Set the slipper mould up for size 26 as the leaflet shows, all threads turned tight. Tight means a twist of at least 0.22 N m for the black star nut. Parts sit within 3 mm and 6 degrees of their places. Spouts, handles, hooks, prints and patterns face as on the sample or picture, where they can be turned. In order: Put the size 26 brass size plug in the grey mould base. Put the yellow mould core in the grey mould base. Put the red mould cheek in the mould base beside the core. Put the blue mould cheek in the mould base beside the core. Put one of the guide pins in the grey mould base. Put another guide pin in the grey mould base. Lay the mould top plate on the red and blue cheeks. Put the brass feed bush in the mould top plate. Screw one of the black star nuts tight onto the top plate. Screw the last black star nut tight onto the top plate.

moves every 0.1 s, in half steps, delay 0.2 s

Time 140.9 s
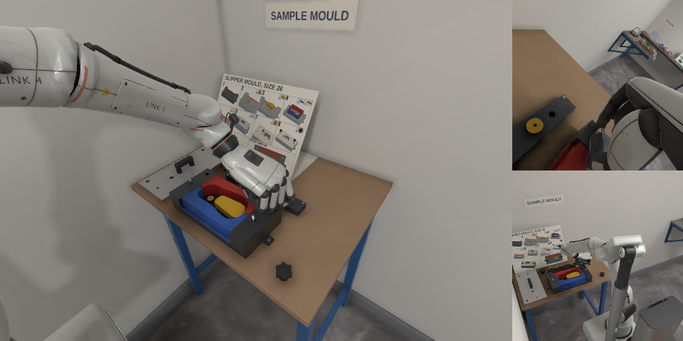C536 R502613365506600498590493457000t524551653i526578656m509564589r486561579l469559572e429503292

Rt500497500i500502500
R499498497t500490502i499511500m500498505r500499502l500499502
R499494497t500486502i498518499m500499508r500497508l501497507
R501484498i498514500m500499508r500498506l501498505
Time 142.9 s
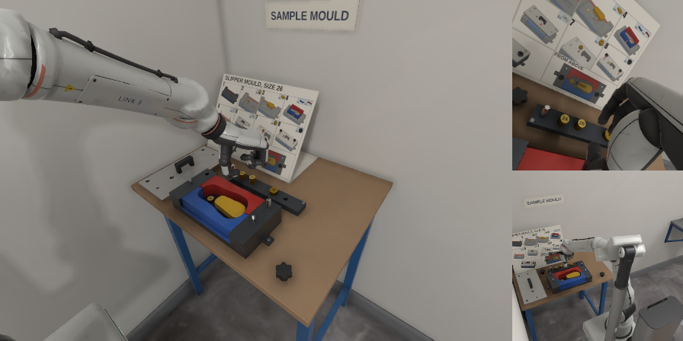C536 R485607396502600500579499561020t524537655i524596656m509562605r486557594l470555585e425500285

R479500543503456502500
R480500542503458502500
R481500540502460504500
R481502540502460504500
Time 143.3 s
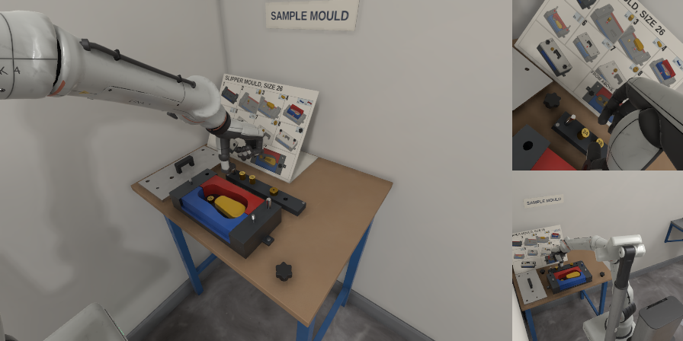C536 R481607406501600500556500583020t524537655i524596656m509562605r486557594l470555585e427501289

R482504538502462504500
R485506531502468501500
R489510521502478501500
R495516508502490504500
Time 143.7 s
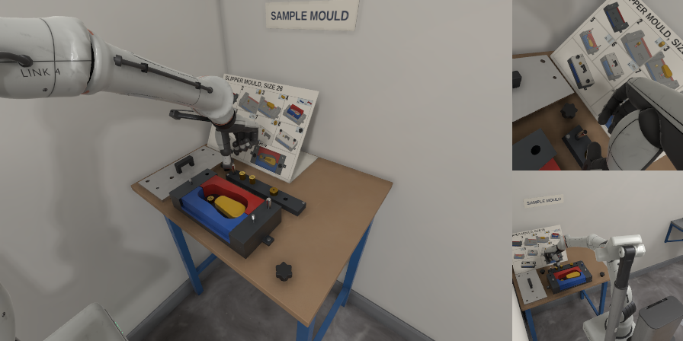C536 R476608416500600499526501597020t524537655i524596656m509562605r486557594l470555585e431504295

R499516502
R499510497502500501500
hold
hold
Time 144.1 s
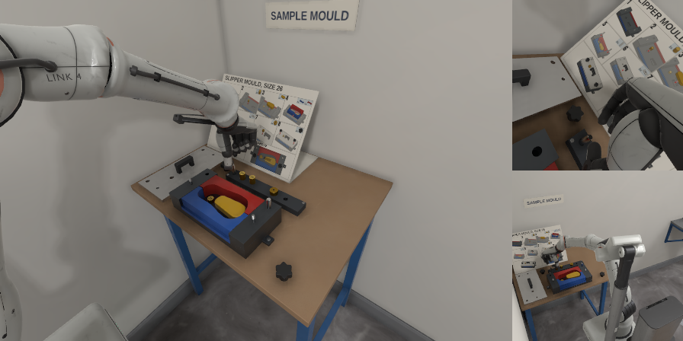C536 R475611418499600500519500598020t524537655i524596656m509562605r486557594l470555585e433506299

hold
R499512497t500505500i500496501
R498526496498498499500
R498532496i501495500
